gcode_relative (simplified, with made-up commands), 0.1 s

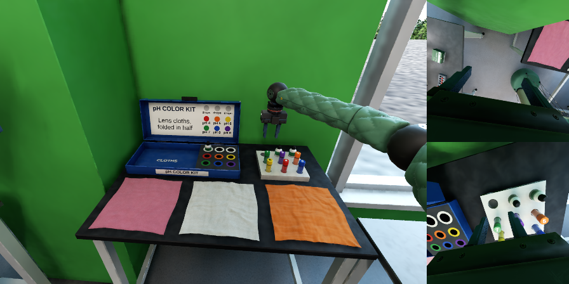R 1023 -201 941, 0 0 -100, 0 -100 0, 44. L 581 679 1160, 0 0 -100, 0 -100 0, 110. Base. Camera 153 11 1393, 86 6 -50, 8 -100 0

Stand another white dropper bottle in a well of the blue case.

T1 G91 G1 X0.3 Y-14.5 Z-9.3
